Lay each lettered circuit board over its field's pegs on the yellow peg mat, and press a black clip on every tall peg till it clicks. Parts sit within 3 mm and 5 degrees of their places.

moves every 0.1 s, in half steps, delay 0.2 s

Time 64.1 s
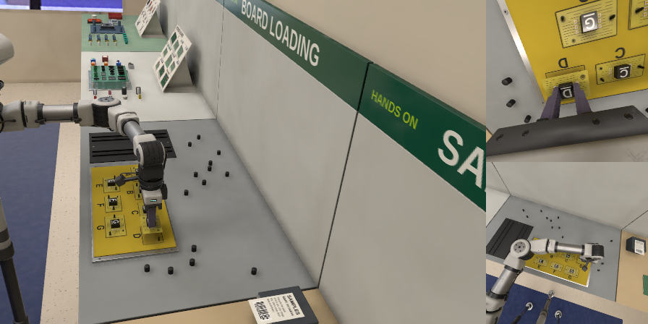C528 R452704523499600501471499596025e403651599

hold
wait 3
R501514502
R503530503
R503534503
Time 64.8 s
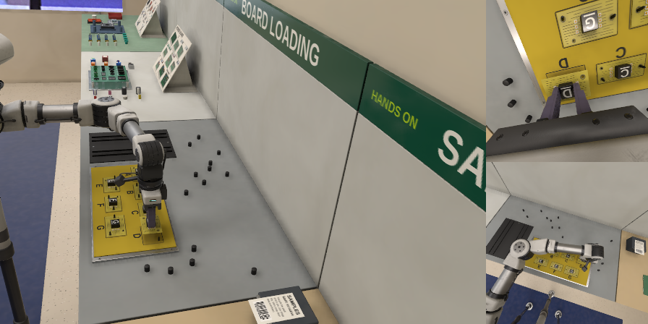C528 R451704523500600500471500596025e403651599

R501526502
R500520500
R500518500
R500516500
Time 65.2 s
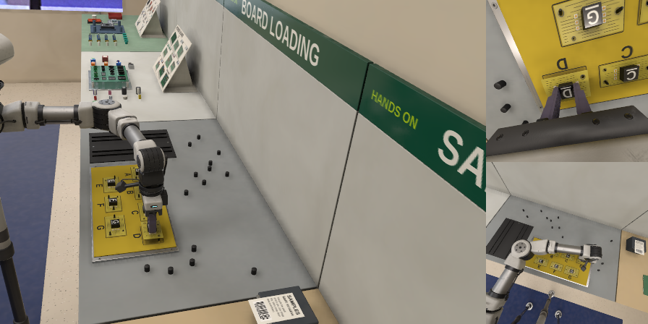C528 R452710524500600500471500596025e403654599

R500514500
hold
hold
hold
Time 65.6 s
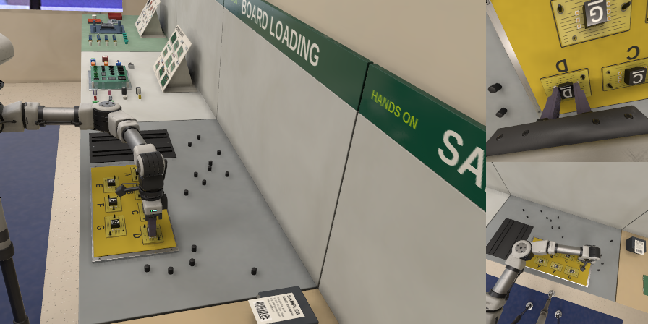C528 R452713524500600500471500596025e403655599

R500502500500500500510
hold
R500492500
R500474500
R506462515500492500500
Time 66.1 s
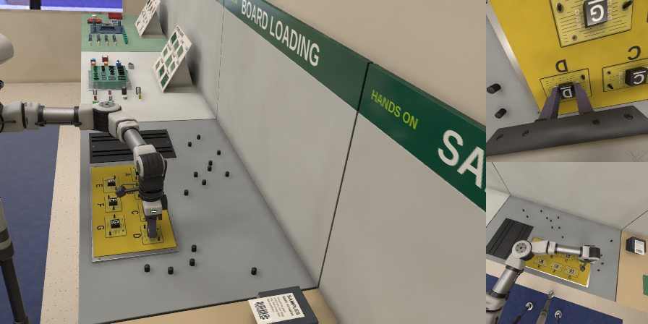C528 R452714524500600500471500596035e403655599

R516466543500480500492
R530474572500466500500
R539482592498456501500
R542488600500448500500
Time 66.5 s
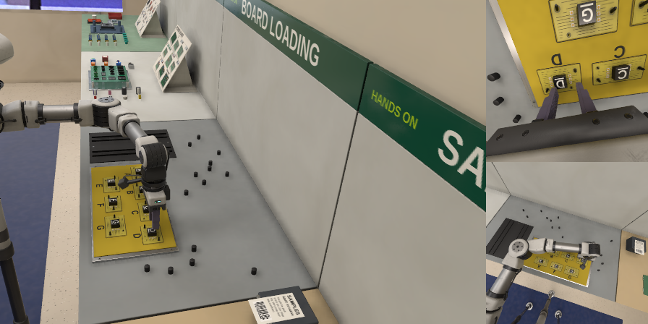C528 R454707529500600500463500593034e402652602

R544492603500446500500
R544494603500444500500e483504541
R544496603500444500500
R543500601500446500500
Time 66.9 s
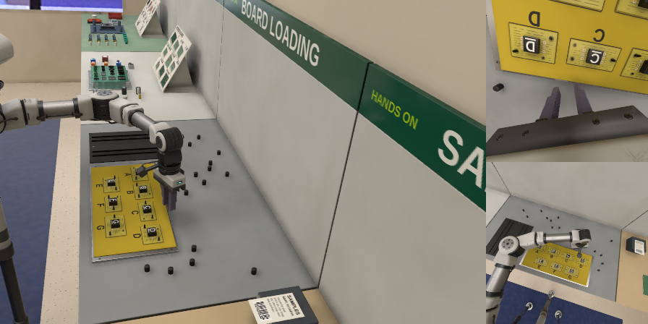C528 R463705550500600500432500573027e399651612

R543500601500446500500
R543500601500446500500
R544502603500446500500
R544504603502446499500
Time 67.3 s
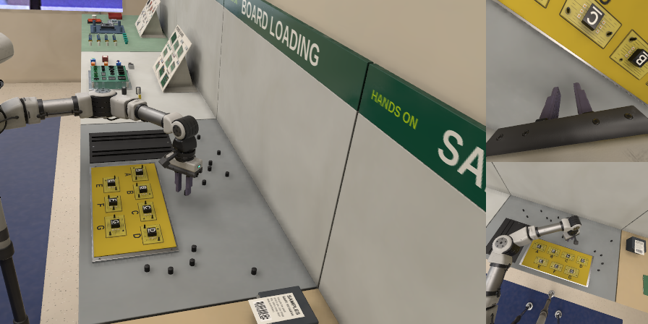C528 R471704571500600499409500542027e395651618

R544506603502446499500
R540510594500446500500
R533512582500446500500
R526514563502452499500
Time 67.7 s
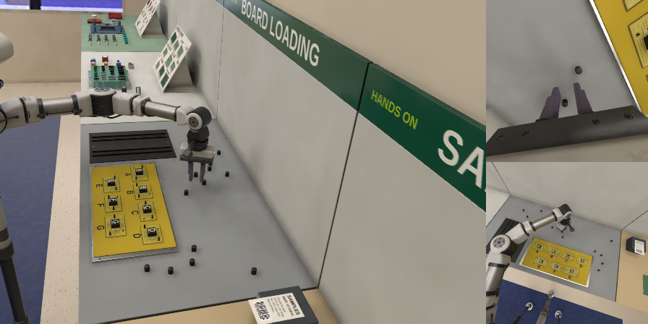C528 R480705592500600500400500504027e394651620

R518514542502464499500
R511512524502478499500
hold
hold
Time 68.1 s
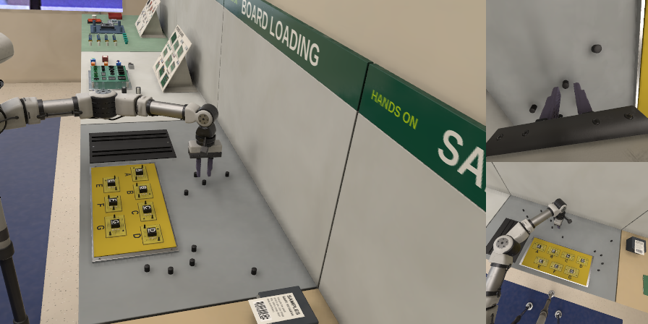C528 R485708603500600500404500474027e396651618

R500500500500500500500
R500500500
hold
hold
hold
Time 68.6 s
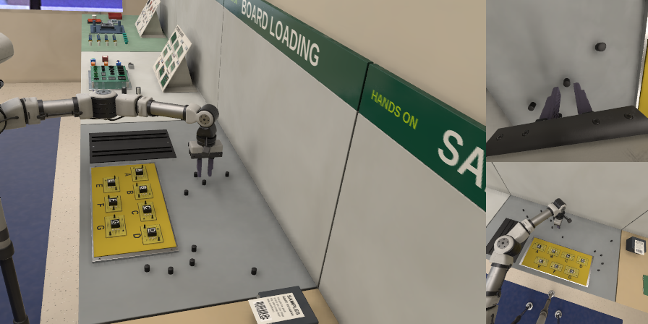C528 R485709604500600500404500471027e396652617

R501518497
R501534497
R501540497
R502530499
hold
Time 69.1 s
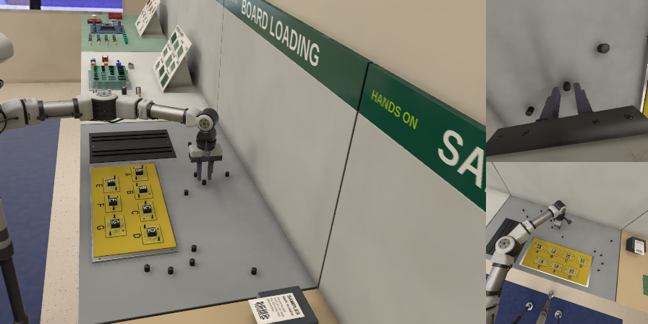C528 R485713604500600500404500471027e396653617

R500506500
hold
hold
R500500500500500500473
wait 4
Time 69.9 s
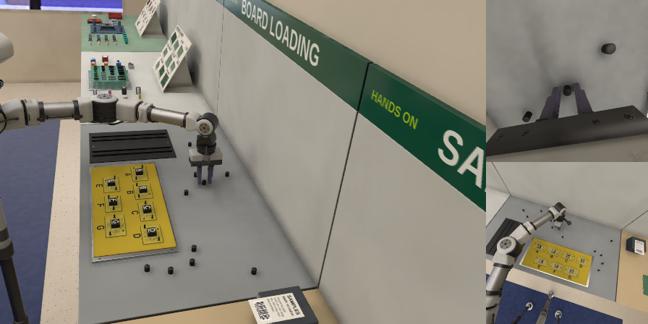C528 R485716604500600500404500471027e396655617

hold
hold
hold
R500490500
R500474500
